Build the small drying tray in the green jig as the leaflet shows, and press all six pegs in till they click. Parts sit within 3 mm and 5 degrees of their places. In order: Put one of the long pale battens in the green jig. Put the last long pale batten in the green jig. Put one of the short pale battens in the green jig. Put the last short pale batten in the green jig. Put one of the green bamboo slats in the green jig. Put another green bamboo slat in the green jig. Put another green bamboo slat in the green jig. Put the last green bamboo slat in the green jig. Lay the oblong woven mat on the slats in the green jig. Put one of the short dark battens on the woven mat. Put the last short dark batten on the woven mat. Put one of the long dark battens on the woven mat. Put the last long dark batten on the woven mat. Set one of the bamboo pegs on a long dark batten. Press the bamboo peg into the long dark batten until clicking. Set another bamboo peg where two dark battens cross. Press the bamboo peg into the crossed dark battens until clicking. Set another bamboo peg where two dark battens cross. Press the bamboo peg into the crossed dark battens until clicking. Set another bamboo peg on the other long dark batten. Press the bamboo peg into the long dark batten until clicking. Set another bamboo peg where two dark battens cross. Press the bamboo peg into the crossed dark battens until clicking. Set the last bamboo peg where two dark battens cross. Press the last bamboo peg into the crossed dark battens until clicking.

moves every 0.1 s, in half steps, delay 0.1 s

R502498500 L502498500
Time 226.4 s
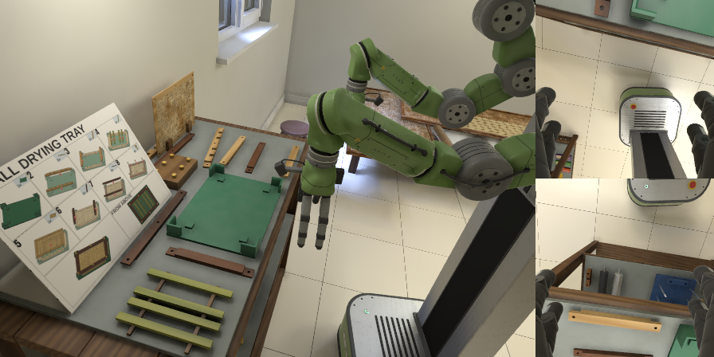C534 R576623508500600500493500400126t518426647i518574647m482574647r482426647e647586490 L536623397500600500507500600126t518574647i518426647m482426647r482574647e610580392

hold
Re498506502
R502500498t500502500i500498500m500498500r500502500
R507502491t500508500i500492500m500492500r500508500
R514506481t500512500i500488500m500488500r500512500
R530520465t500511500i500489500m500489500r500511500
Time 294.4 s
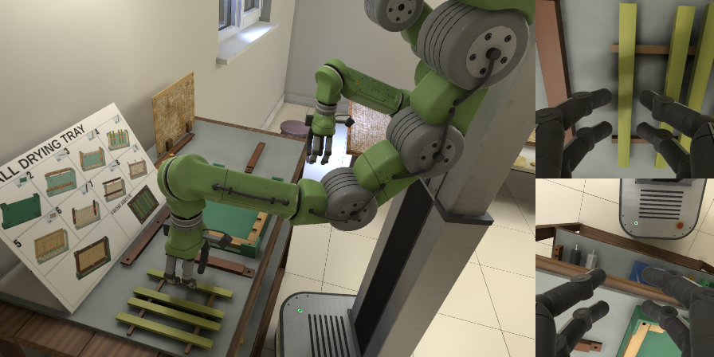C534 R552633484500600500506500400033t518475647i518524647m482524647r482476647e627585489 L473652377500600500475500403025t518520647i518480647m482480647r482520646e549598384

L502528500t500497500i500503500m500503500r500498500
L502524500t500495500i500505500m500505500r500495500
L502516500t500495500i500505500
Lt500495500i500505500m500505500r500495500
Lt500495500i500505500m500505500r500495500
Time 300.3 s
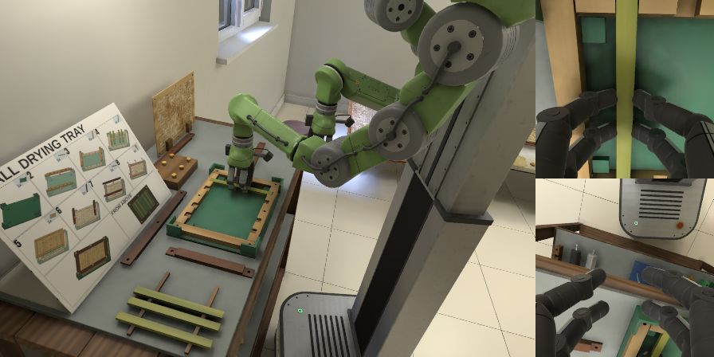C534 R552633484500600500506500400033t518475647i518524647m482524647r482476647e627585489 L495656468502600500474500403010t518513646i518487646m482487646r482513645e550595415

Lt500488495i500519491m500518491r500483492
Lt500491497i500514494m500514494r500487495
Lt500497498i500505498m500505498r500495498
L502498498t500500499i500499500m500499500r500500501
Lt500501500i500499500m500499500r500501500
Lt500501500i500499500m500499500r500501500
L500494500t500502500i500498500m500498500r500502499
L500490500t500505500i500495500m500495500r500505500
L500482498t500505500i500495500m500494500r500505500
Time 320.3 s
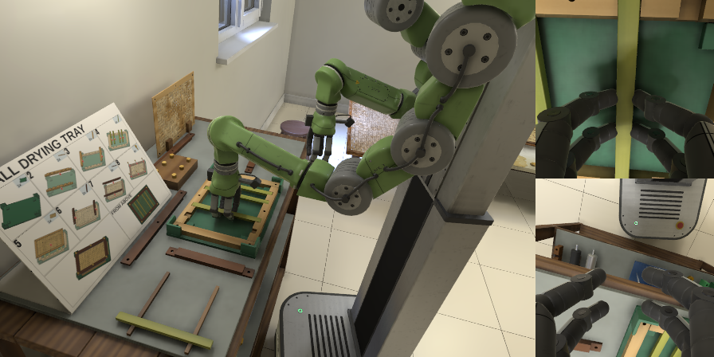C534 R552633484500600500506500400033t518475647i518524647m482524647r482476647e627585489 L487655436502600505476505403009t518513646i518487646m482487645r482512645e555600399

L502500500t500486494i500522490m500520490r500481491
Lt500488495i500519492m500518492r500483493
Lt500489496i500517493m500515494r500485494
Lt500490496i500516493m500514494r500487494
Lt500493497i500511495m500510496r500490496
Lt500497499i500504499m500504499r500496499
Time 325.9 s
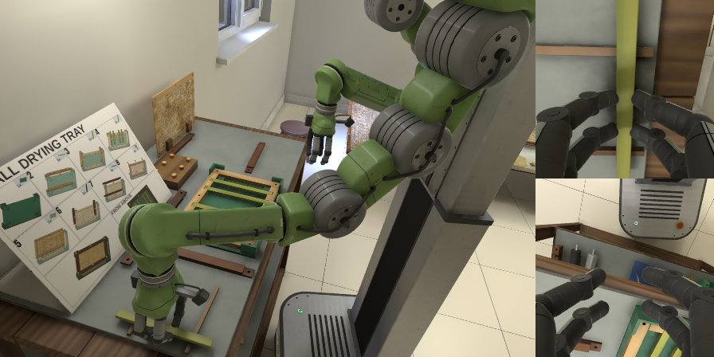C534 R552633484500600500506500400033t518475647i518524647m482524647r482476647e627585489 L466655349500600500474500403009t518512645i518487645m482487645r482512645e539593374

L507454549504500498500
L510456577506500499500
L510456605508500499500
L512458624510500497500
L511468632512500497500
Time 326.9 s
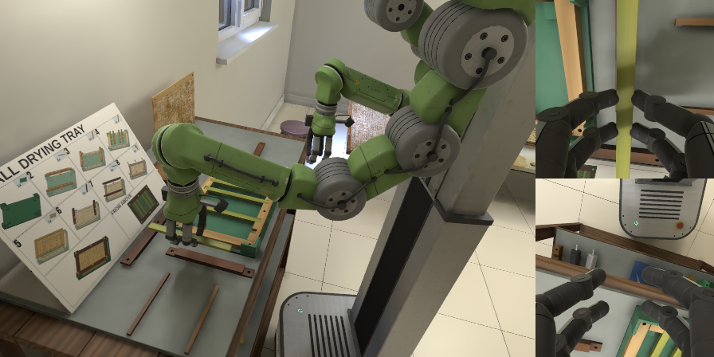C534 R552633484500600500506500400033t518475647i518524647m482524647r482476647e627585489 L471641402502599514474514404009t518512645i518487645m482487645r482512645e546596390

L560534606
L558536586
L543532557
L525526531
L509516511
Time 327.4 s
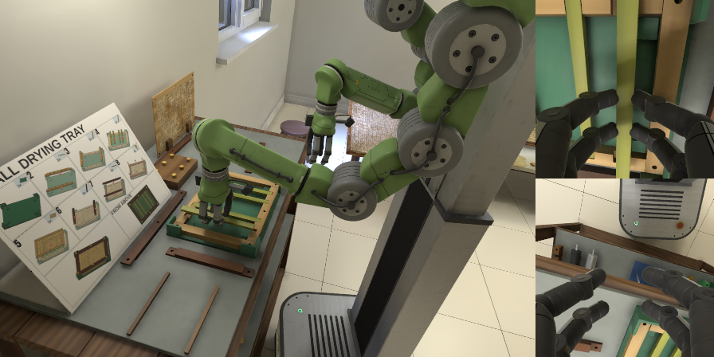C534 R552633484500600500506500400033t518475647i518524647m482524647r482476647e627585489 L484650424502599515475515405009t518512645i518487645m482487645r482512645e556600394

L502506502
hold
hold
L500504498
L500508498498500502500
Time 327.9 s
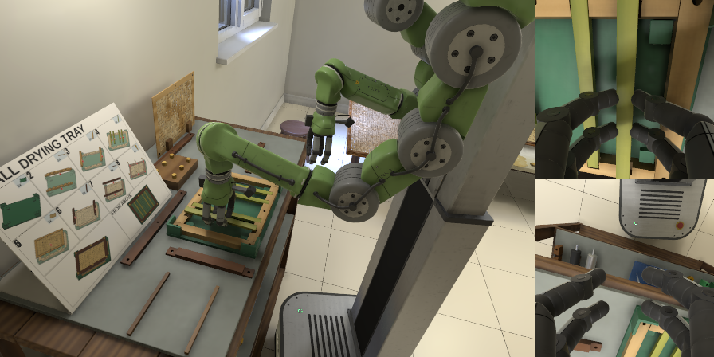C534 R552633484500600500506500400033t518475647i518524647m482524647r482476647e627585489 L484651425502599516475516405009t518512645i518487645m482487645r482512645e556601394

L500508498
L500506500
L502504498
L504502498500500498500
hold
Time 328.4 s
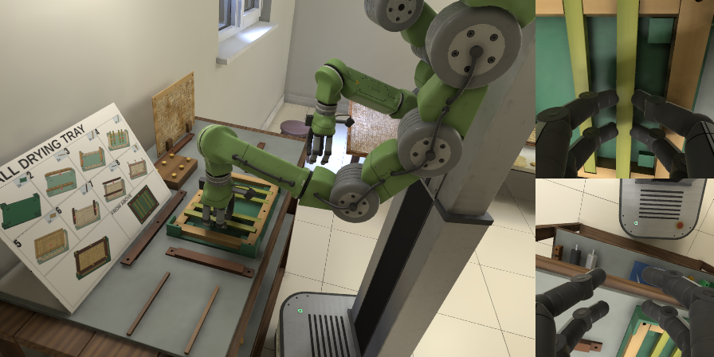C534 R552633484500600500506500400033t518475647i518524647m482524647r482476647e627585489 L484653425502599515474515404009t518512645i518487645m482487645r482512645e556601394

L502500498498500498500
L500502498
L500502498
L500504500494500501500
L502504502490500503500
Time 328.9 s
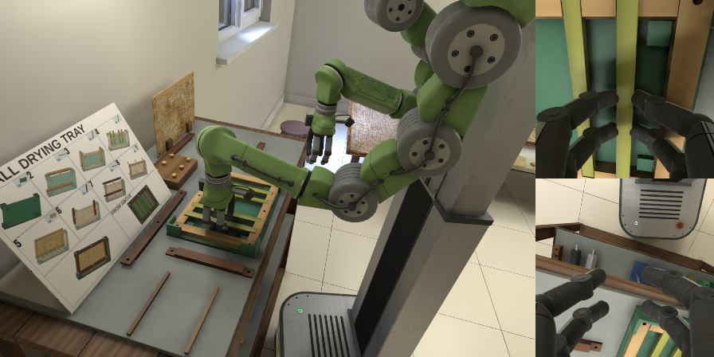C534 R552633484500600500506500400033t518475647i518524647m482524647r482476647e627585489 L484654425503599514475514404009t519512645i518487645m482487645r482512645e556601394

L502504502483500504500
L502504504483500506500t500475486i500537476m500537477r500463477
L502504504485500505500t500479489i500532481m500532482r500468482
L502502502490500503500t500482491i500529485m500528485r500472485
Lt500484492i500526487m500525487r500475487
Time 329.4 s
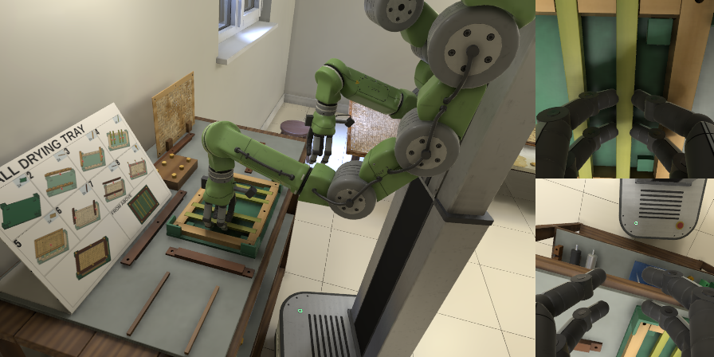C534 R552633484500600500506500400033t518475647i518524647m482524647r482476647e627585489 L484655425500600501475501403009t519512645i518487645m482487645r482512645e555600397

L502500498t500485493i500524488m500523488r500477488
Lt500486494i500522490m500522490r500478490
Lm500521490r500479490
R498500500t500503500i500497500m500497500r500503500 Lt500490496i500516493m500516493r500484493
R488500501502502500500t500505500i500495500m500495500r500505500 Lt500496499i500506498m500506498r500494498
R472502503502504500500t500505500i500495500m500495500r500505500 Lt500500499i500499500m500499500r500501500
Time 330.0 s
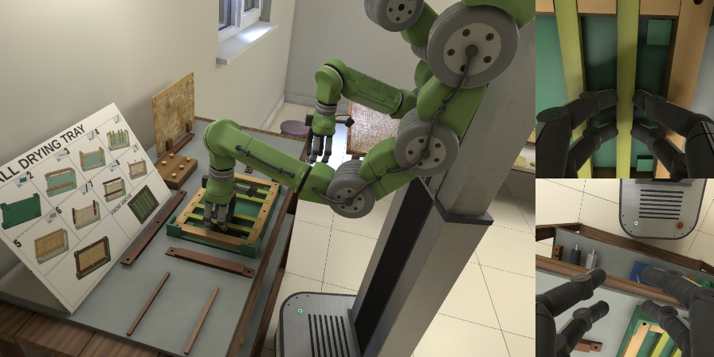C534 R551633484500600500506500400031t518477647i518523647m482523647r482477647e626586489 L484655425499600499475499403011t518513646i518487646m482487646r482513646e556600397

R441504508506514503500t500505500i500495500m500495500r500505500 Lt500501500i500499500m500499500
R412506515508526505500t500501500i500499500m500499500r500501500 L500498500t500502500i500499500m500499500r500501500
R394502519509536507500t500509497i500487496m500487496r500513496 L500496500t500502500i500498500m500498500r500502500
R389498523509540509500t500502500i500498500m500498500r500502500 L500492500t500505500i500495500m500495500r500505500
R389494525507542509500t500507498i500490497m500490497r500510497 L500480500t500505500i500495500m500495500r500506500
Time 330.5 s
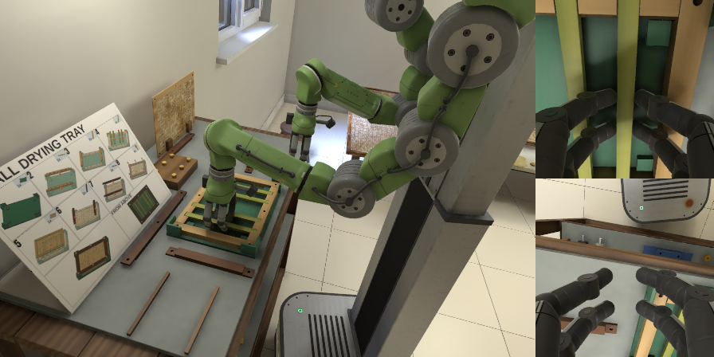C534 R531634488497600506486506401013t518485645i518514645m482514645r482486645e604594487 L484655425499600499474499403016t518516646i518484646m482484646r482516646e556600397

R391488527507540511500t500513495i500481492m500481492r500519492 L502466498
R392480531507540511500t500498501i500503501m500503501r500497501 L509454495i500497500
R394476536505540511500 L519450490m500498500
R389468541503544512500 L545456474
R389460545503546514500t500497501 L573468457
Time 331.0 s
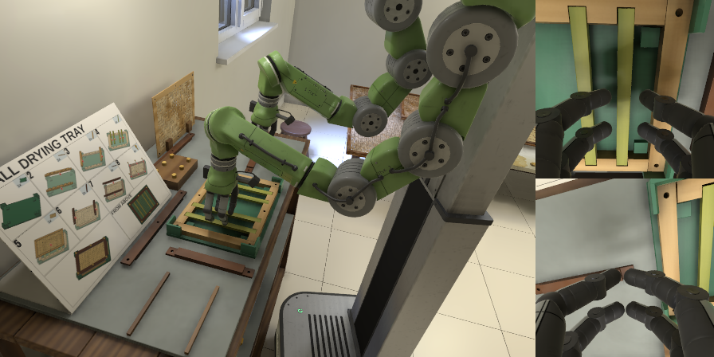C534 R502631496493599513450508414011t518485646i518513645m482513646r482487646e575597486 L486645424499600500474499403026t518521646i518479646m482479646r482521646e559599395

R391452549501548514500e390476513 L600484444e546504479
R396450552499548514500e394468517 L615492439e607510456
R402448555497550512500 L617498439500498500500e617502455
R406446557495552512500 L610500445e613494459
R409448561493552511500 L603500450498494498500
